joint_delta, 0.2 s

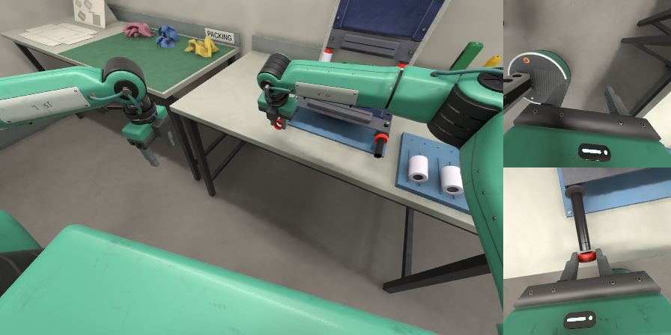R joints 98 4 -100 77 -100 82 90, 669 69 876, 33 -10 -94, -26 -97 1, 34. L joints 114 77 -110 128 -84 90 -41, 430 369 893, 0 0 -100, 100 -1 0, 72. Torso joints 507. Base. Head 15 51. Camera 128 22 1292, 61 16 -78, 26 -97 0

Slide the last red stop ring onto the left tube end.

R496500501477497489480490
